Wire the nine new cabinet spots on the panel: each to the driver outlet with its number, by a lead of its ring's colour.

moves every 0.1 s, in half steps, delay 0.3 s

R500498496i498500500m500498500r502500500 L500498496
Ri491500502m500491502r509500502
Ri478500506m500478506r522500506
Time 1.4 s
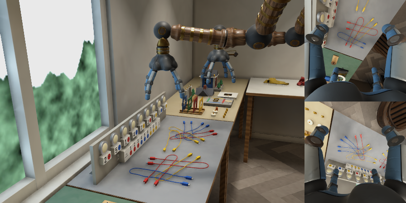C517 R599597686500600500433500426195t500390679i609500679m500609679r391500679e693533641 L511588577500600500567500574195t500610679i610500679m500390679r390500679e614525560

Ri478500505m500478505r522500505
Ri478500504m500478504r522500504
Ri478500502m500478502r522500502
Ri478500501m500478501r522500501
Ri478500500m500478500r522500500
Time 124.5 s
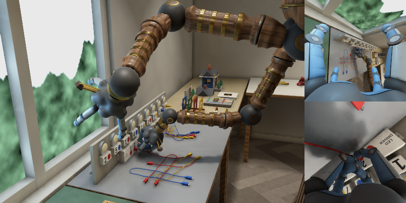C517 R478680611441577523428437529000t500518651i510497672m500476610r489497672e624626594 L458579487466551579453418533195t500610679i610500679m500390679r390500679e520501519

Ri509500500r491500500
Rt500504496r491501500
Rt500504497i509502500r491501500
Ri511502505r490501504
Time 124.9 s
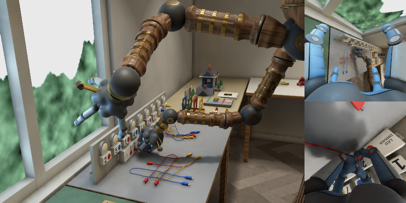C517 R478680611441577523428436528000t500519650i510497672m500476610r489497672e624626594 L458578487466551579453418533195t500610679i610500679m500390679r390500679e520501519

Rt500504497i505502505r496502505
Rt500504497i499501503r502502503
Rt500504498i497501502r504502502
Rt500504496i499500502r501501502
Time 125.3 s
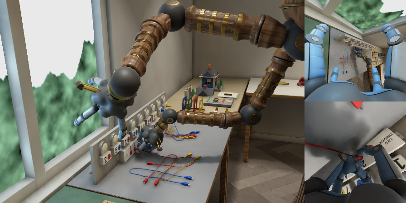C517 R477680611441577523429436529000t500518652i523499674m500476610r476498674e624626594 L458578487466551579453418533195t500610679i610500679m500390679r390500679e520501519

Rt500505493i500500502
hold
Rr500500501
hold
R504494500
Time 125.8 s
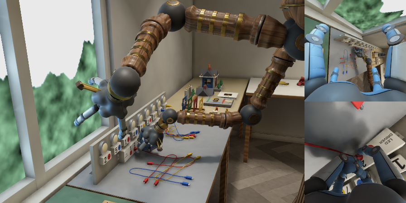C517 R477680611441577524429436528000t500518651i522500678m500476610r477500678e624626594 L458578487466551579453418533195t500610679i610500679m500390679r390500679e520501519

R512482498r501500500
R524468493
R543456479t500504497
R555452464500498500500
R548470442500492500500t500504498
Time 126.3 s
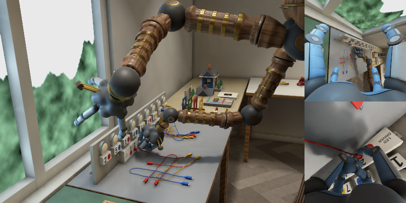C517 R478679611441577523429436528000t500518651i522500678m500476610r477500679e625627594 L458578487466551579453418533195t500610679i610500679m500390679r390500679e520501519

R535492421500486500500
R529504411500484500500
R525506415500484500500t500505493
R520504433500488500500
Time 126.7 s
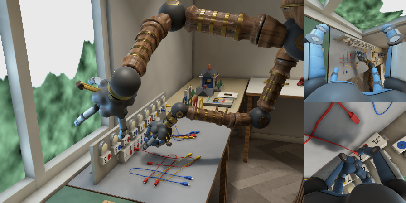C517 R488670602440577522428436527000t500518653i522500678m500476610r478500679e634630592 L458578487466551579453418533195t500610679i610500679m500390679r390500679e520501519

R516502454500492500500t500505493
R509504476
R504504494
Rt500504496
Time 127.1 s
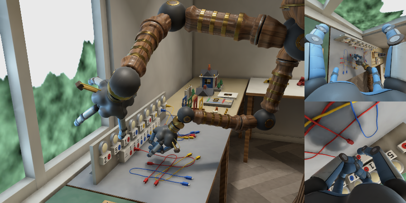C517 R494671583438577515425436518000t500518651i522500678m500476610r478500679e640632589 L458578487466551579453418533195t500610679i610500679m500390679r390500679e520501519

R502500502t500504497
hold
Rt500504497
Rt500504497
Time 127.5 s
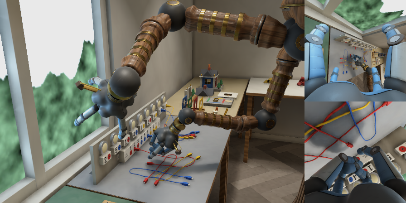C517 R494672581438577514425436517000t500518651i522500678m500476610r478500679e641632589 L458578487466551579453418533195t500610679i610500679m500390679r390500679e520501519

Rt500504498
R502502500t500504496
R502512500t500505493
R504524500500504502500
R506538500500506502500t500505493
R504546500500504500500
